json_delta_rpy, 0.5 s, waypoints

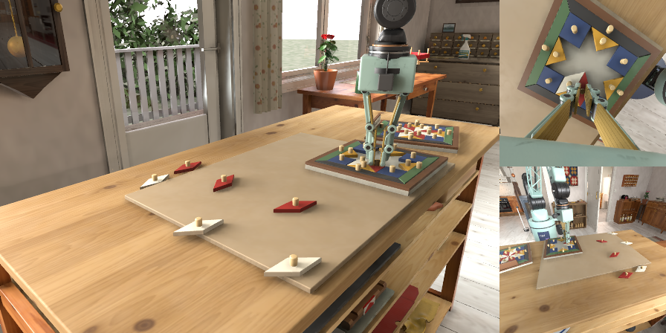R 523 235 886, 0 0 -100, -93 -38 0, 13. Camera 152 1122 1198, 63 -70 -35, -75 -67 -2

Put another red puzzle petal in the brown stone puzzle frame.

{"arm": {"position": {"x": 0.1, "y": 0.5, "z": 8.6}, "grip": 0.12}}
